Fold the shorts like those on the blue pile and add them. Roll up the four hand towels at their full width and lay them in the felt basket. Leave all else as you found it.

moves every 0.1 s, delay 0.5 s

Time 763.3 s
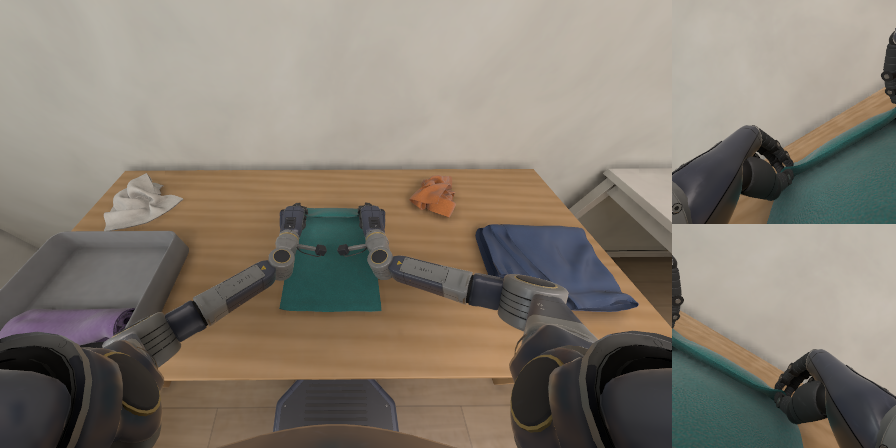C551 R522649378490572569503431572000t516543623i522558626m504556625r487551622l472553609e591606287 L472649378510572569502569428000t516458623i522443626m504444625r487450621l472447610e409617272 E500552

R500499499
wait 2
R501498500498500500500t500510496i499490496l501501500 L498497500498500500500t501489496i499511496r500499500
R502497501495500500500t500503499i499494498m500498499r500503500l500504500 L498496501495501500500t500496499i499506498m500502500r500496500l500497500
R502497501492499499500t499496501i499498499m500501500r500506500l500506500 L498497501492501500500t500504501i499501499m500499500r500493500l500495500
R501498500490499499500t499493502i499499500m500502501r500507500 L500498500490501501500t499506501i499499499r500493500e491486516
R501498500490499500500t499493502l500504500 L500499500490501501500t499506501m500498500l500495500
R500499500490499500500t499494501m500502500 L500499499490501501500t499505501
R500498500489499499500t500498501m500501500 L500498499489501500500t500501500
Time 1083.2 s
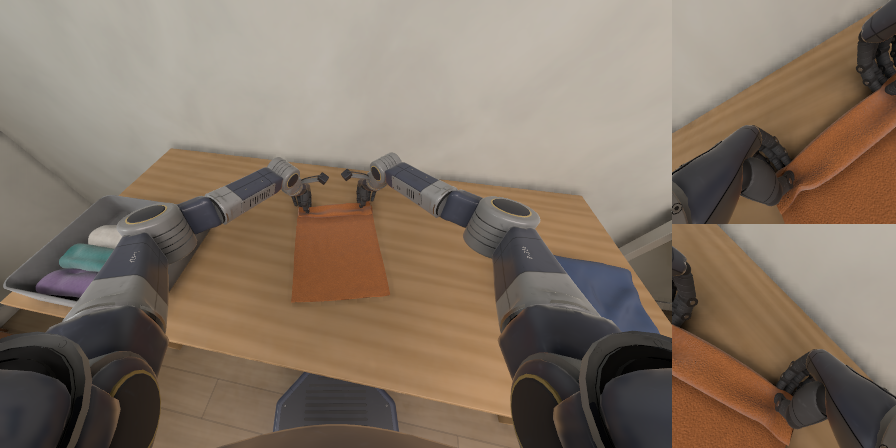C551 R523651393492598481489518598004t517541621i521559624m504562624r487560622l472562609e573580312 L473651388509598481497481402008t516461622i521439624m504436625r487439622l473437610e420582311 E500552

hold
Ri499493498m500497499r500499500l500499500 Li499506498
Rt500508497 Lt500489496i499507498m500505498r500502500l500501500
Ll500501500
Ri500492498r500499500l500499500
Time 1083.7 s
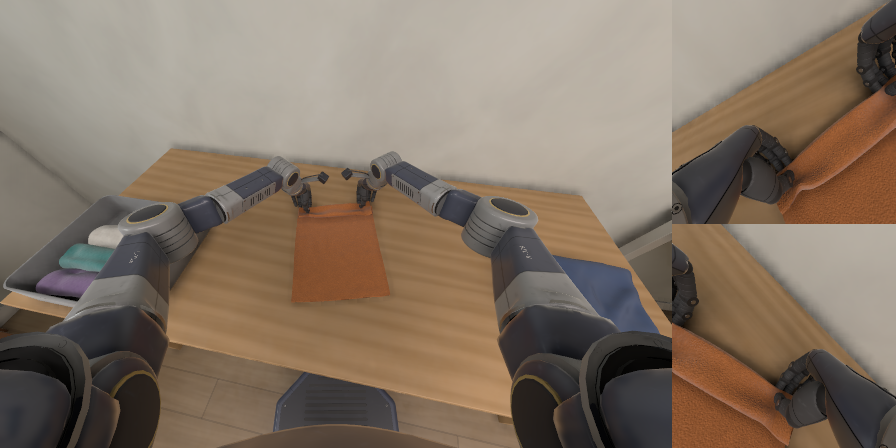C551 R523651393493598480489519597003t517542621i521559624m504560624r487557622l472559609e572580313 L474651388509598481497481402006t517460622i521440624m504438625r487441622l472440610e420582311 E500552

Rt500508497
hold
R500499498502501500500 L499499497502500500500
R501495496506501500500m500497500r500499500e512496498 L498496496505499500500
R501492495509501500500t500509497l500499500 L498493495508499500500l500501500
R501490494510501501500i499492497 L499490494510499500500e485497494
R501490493511501501500t500510497m501497499 L499490493511499501500
R501490492513501501500i499491497r500499500l500499500 L500490492513499501500
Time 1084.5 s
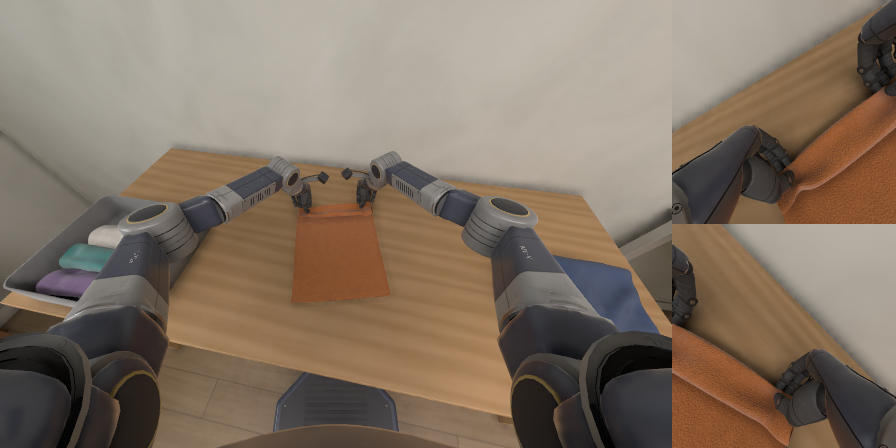C551 R523651393493598480489519598002t517542622i521559625m504559624r487555622l472557609e572580313 L474651388509598481497481402005t516460622i521441625m504440625r487444622l472442609e420582311 E500552

R501491490514501501500 L500491491515499500500
R501492490515501502500i500490497m500496498 L500491491515498499500
R500493491514501502500 L500493491514498499500m500505498
R500495491512501501500r500499500 L500495492513499500500r500501500e492511489
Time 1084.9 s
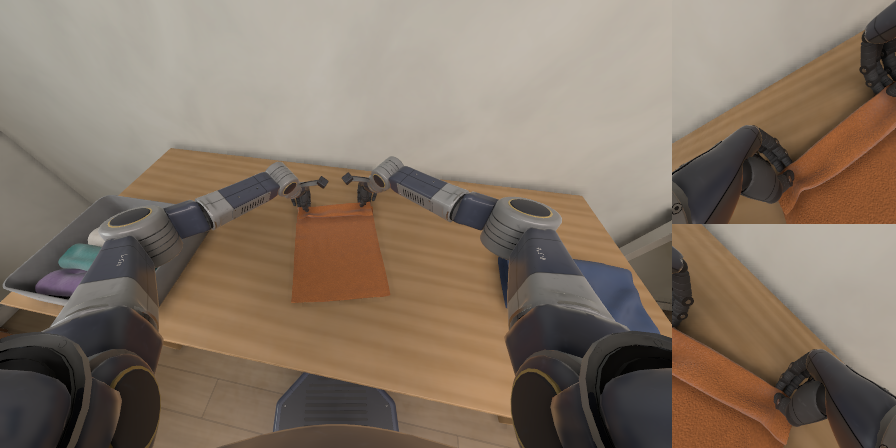C551 R523648392492599493491506599002t517542622i521559625m504558625r487555622l472556609e580579310 L473648387509599494498494400005t516460622i521440625m504440625r487444622l472443609e414581308 E500552

R501497492511501501500t500510496l500499500 L500496493511499500500i500508497
R501497493511501501500e506518487 L500497493511499500500
R501497493512501501500e504519486 L501497493511499500500
R501497492512501501500 L500497493511499500500
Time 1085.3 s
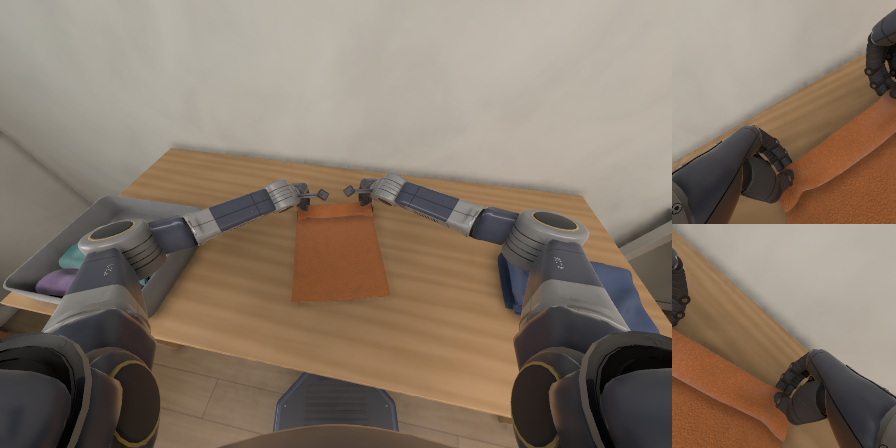C551 R523644389490599512492487599001t517543622i520559625m504558625r487554622l472556609e589581305 L473644385509599513500513401004t516459622i521440625m504440625r487444622l472443609e407584303 E500552

R501499491512501501500 L500498492512499500500
R501500491513502501500 L500500491514499500500
R500500491514502501500 L500501491515499500500
R500501491515501501500e494530473 L501501491515499500500e504522481
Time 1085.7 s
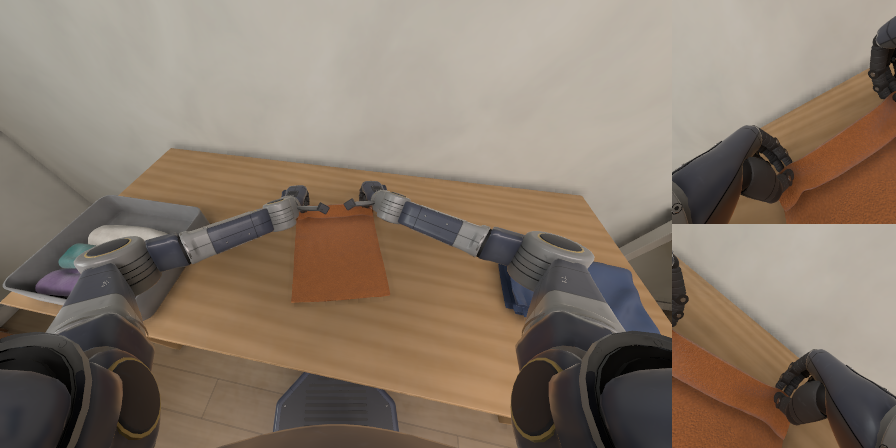C551 R523642387489594532494467594001t517543622i521560626m504558625r487553622l472555609e593588298 L473642382509594533502533406004t516459622i521440625m504440625r487445622l472443609e404590298 E500552

R501502488513501501500e495526474 L501501489513499500500
R501503485509500501500 L500502487509499500500
R500504483505500500500 L501504485
R500506483 L501506484
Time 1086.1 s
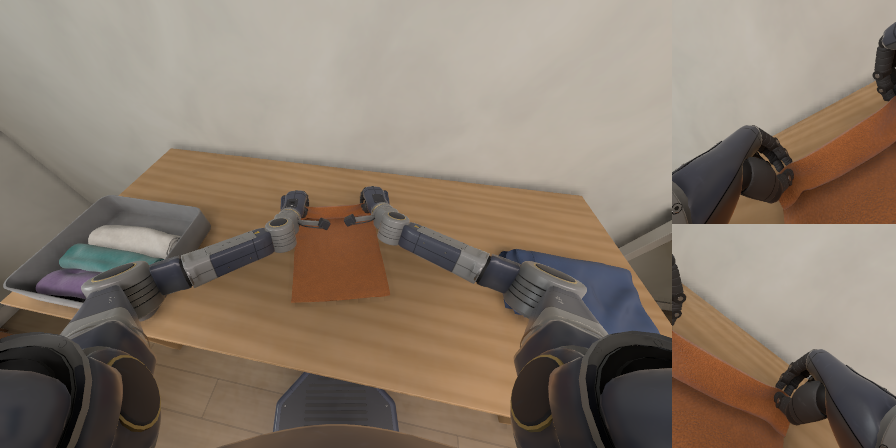C551 R524641384488586549497450586001t517543622i521560626m504558625r487553622l472555609e594600289 L473641380508586550504550414004t516458622i521440625m504440625r487445622l472443609e403599290 E500552

R501508483499500500500 L500508484
R501508484497500500500 L500509485498500500500
R501508486496500500500 L500508487496500500500
R501506489 L500506490496500501500e497498500
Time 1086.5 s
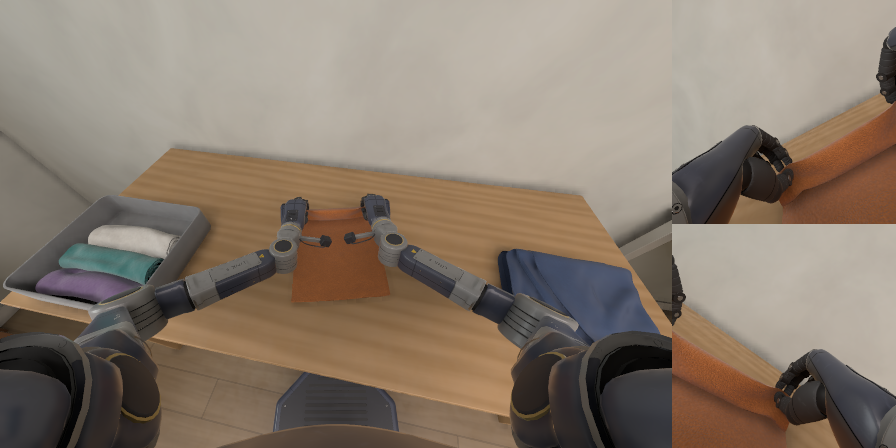C551 R524642379487577563498436577001t517543622i521560626m504558625r487553622l472555609e592611278 L474642375508577564505563423003t516458622i521440625m504440625r487445622l472443609e404607282 E500552

R501504492498500499500 L500503493e498497501
hold
L500500498
hold
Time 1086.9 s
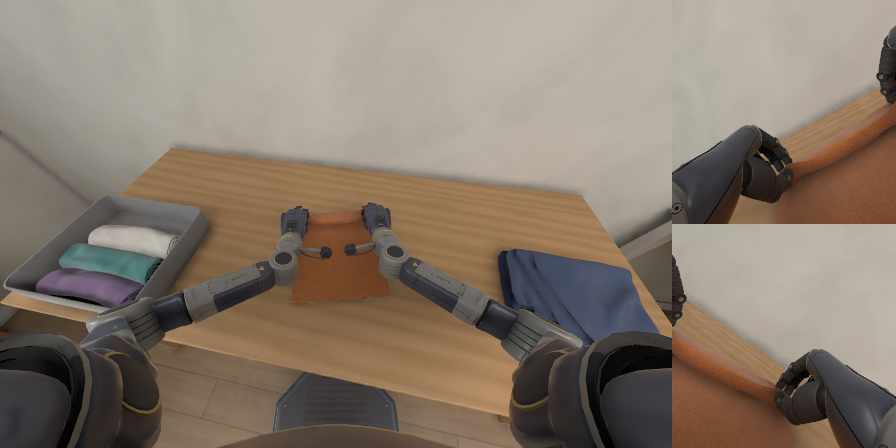C551 R524645372487578561499438578001t517543622i521560626m504558625r487553622l472555609e593615271 L474646369508578562505562422003t516458622i521440625m504440625r487445622l472443609e404610277 E500552

hold
R501498499504500501500e498503496 L499498500504500500500
R502498500507500501500t499507498e497507491 L498498500507500500500
R502499500500500500500t499504498i500491497m500497499 L498499499500500500500
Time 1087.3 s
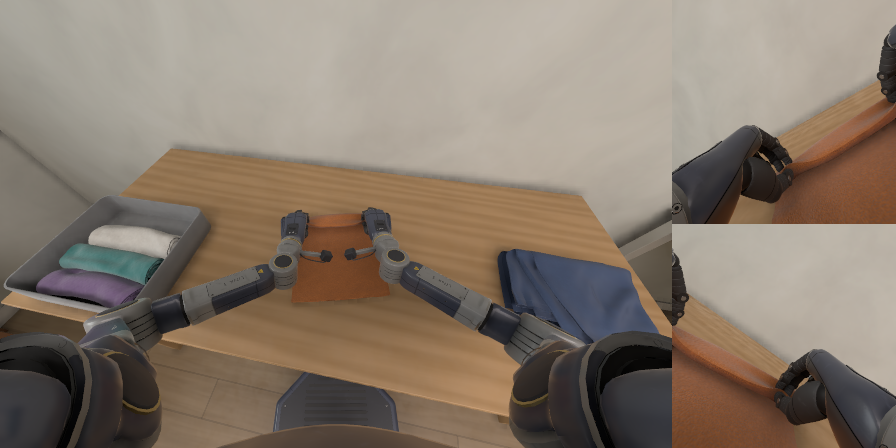C551 R524647370488580559498440580001t517543622i521560626m504558625r487553622l472555609e593615270 L474647367507580560504560420003t516458622i521440625m504440625r487445622l472443609e403610277 E500552

R501499500490500499500t499502499i500492497m500498499 L498499500490500500500
R500498500486499499500t499501499i500493498 L499498501485501500500
R500498500485498498500t499501500i499494499 L500498500485502500500t500492498i499507498
R500498500486499498500t498500501i499496499m500499500r500502500l500502500 L500498499486501500500t500495499i499506499m501504499
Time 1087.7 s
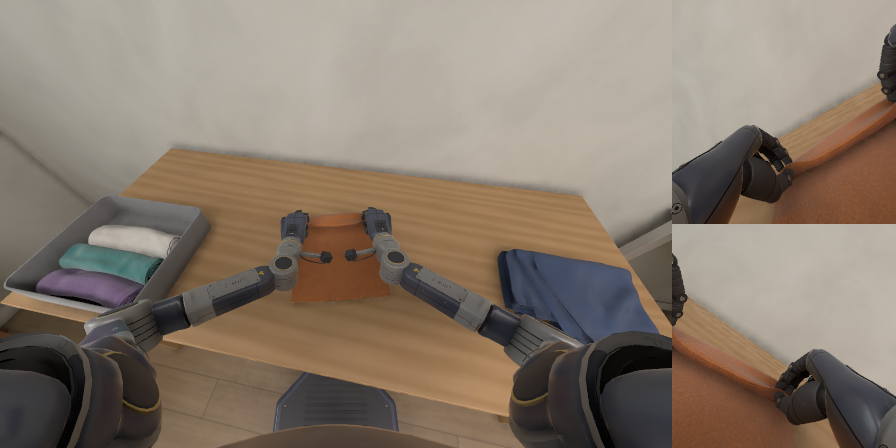C551 R524647370487577562498437578001t517543622i521560626m504558625r487553622l472555609e593615269 L474647367507577563504563422003t516458622i521440625m504440625r487445622l472443609e403610276 E500552

R500498500488499499500t498497501i499499499m500501500r500505500l500505500e506475525 L500498499488501500500t500496499i499505499m500503499e497482517
R500499499488499499500t498495502i500502500m500502501r500507500l500506500 L500499499488501500500t500498500i500504499r500501500l500501500
R500499499488499499500t499493501i500504500m500504501r500507500l501507500 L500499500488501500500t500498500
R500499499489499499500 L500499500490501500500t499500500i500502499m500502499r500499500l500499500
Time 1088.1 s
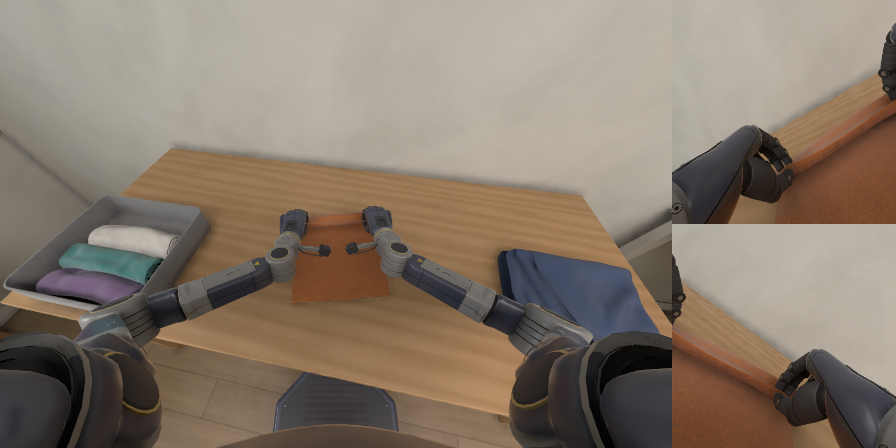C551 R525647370488585551497448586002t517541622i522558625m504558625r487553622l472555609e595611273 L473647367508586551503551414004t516458622i521440625m504440625r487445622l472443609e402608279 E500552

R500499499491499499500m500502500l500503500 L500499499491501500500t499504501i500500499m500499500r500495500l500495500
R500499499491499499500 L500500499491501500500t499507501i500498500m500498500r500493500l500494500
R500499500491499499500t500497500i500503500m500502500r500503500l500503500 L500499499491501500500t499508501i500496501m500496501r500492500l500493500
R500500500490499499500 L500499499489501500500t500507500m500496500r500494500l500494500e501483514
